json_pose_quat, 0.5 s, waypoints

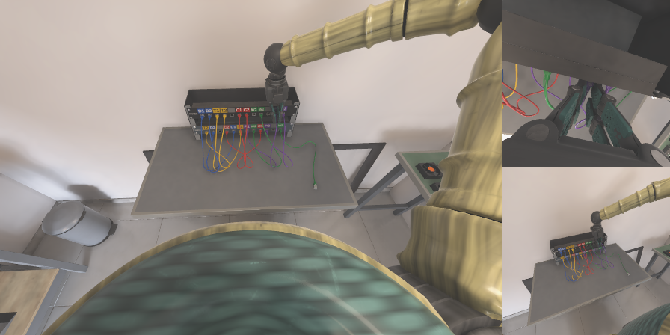R 754 -145 186, 0 -11 -99, -2 -99 11, 11. Base. Head -3 54. Camera 123 -4 676, 59 -3 -81, -5 -100 0
{"arm": {"position": [0.754, -0.145, 0.186], "rotation": [0.055, 0.998, -0.008, -0.001], "gripper": 0.011}, "base": [0.000, 0.000, 0.000], "head": [-0.048, 0.940]}

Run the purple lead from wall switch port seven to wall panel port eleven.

{"arm": {"position": [0.765, -0.145, 0.186], "rotation": [0.054, 0.998, -0.008, 0.005], "gripper": 0.000}}
